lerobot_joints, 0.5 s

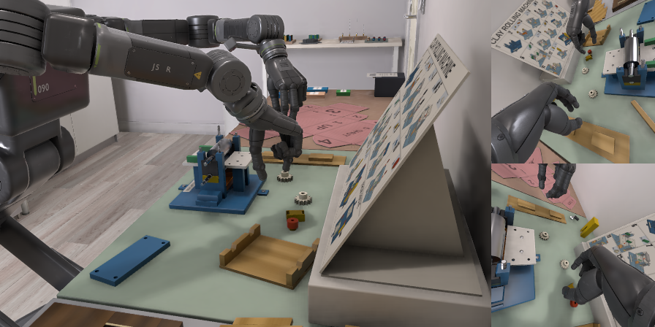R joints 109 30 -116 77 116 -35 -17, 620 -89 91, 2 3 -100, 61 79 3, 25, tips 15 18 124, 15 74 125, 6 43 75, -10 40 67, -21 39 60. L joints 93 46 -84 89 92 -57 -8, 582 165 122, 0 0 -100, -64 76 0, 19, tips 15 -30 125, 23 -64 126, 6 -64 126, -10 -40 66, -22 -39 60. Torso joints 205. Base. Camera 805 -881 402, -27 90 -34, 96 27 -5
{"right_j1.pos": 109.1, "right_j2.pos": 29.8, "right_j3.pos": -116.1, "right_j4.pos": 77.2, "right_j5.pos": 116.1, "right_j6.pos": -34.7, "right_j7.pos": -16.8, "right_grip.pos": 26, "right_thumb_x.pos": 15.3, "right_thumb_y.pos": 18.5, "right_thumb_z.pos": 124.4, "right_index_x.pos": 15.3, "right_index_y.pos": 74.3, "right_index_z.pos": 125.4, "right_middle_x.pos": 6.1, "right_middle_y.pos": 43.4, "right_middle_z.pos": 74.7, "right_ring_x.pos": -9.9, "right_ring_y.pos": 40.2, "right_ring_z.pos": 66.5, "right_little_x.pos": -21.3, "right_little_y.pos": 39.1, "right_little_z.pos": 59.9, "left_j1.pos": 93.4, "left_j2.pos": 45.9, "left_j3.pos": -83.7, "left_j4.pos": 89.0, "left_j5.pos": 92.1, "left_j6.pos": -56.7, "left_j7.pos": -8.4, "left_grip.pos": 20, "left_thumb_x.pos": 15.5, "left_thumb_y.pos": -29.7, "left_thumb_z.pos": 125.0, "left_index_x.pos": 23.5, "left_index_y.pos": -63.9, "left_index_z.pos": 125.6, "left_middle_x.pos": 6.2, "left_middle_y.pos": -64.1, "left_middle_z.pos": 125.8, "left_ring_x.pos": -10.3, "left_ring_y.pos": -40.2, "left_ring_z.pos": 66.1, "left_little_x.pos": -21.7, "left_little_y.pos": -38.6, "left_little_z.pos": 59.8, "t1.pos": 204.8, "forward.pos": 0.0, "left.pos": 0.0, "turn_left.pos": 0.0}

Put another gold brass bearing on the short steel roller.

{"right_j1.pos": 114.0, "right_j2.pos": 25.5, "right_j3.pos": -127.5, "right_j4.pos": 79.3, "right_j5.pos": 94.6, "right_j6.pos": -27.2, "right_j7.pos": 25.8, "right_grip.pos": 26, "right_thumb_x.pos": 15.2, "right_thumb_y.pos": 18.7, "right_thumb_z.pos": 124.4, "right_index_x.pos": 15.2, "right_index_y.pos": 74.4, "right_index_z.pos": 125.4, "right_middle_x.pos": 6.0, "right_middle_y.pos": 43.3, "right_middle_z.pos": 74.7, "right_ring_x.pos": -10.0, "right_ring_y.pos": 40.0, "right_ring_z.pos": 66.8, "right_little_x.pos": -20.6, "right_little_y.pos": 38.7, "right_little_z.pos": 59.4, "left_j1.pos": 93.4, "left_j2.pos": 45.9, "left_j3.pos": -83.7, "left_j4.pos": 89.0, "left_j5.pos": 92.1, "left_j6.pos": -56.7, "left_j7.pos": -8.4, "left_grip.pos": 21, "left_thumb_x.pos": 15.4, "left_thumb_y.pos": -29.2, "left_thumb_z.pos": 125.0, "left_index_x.pos": 23.5, "left_index_y.pos": -63.8, "left_index_z.pos": 125.6, "left_middle_x.pos": 6.2, "left_middle_y.pos": -64.1, "left_middle_z.pos": 125.7, "left_ring_x.pos": -10.4, "left_ring_y.pos": -40.3, "left_ring_z.pos": 66.1, "left_little_x.pos": -21.4, "left_little_y.pos": -38.6, "left_little_z.pos": 59.9, "t1.pos": 205.1, "forward.pos": -0.1, "left.pos": 0.0, "turn_left.pos": 0.0}
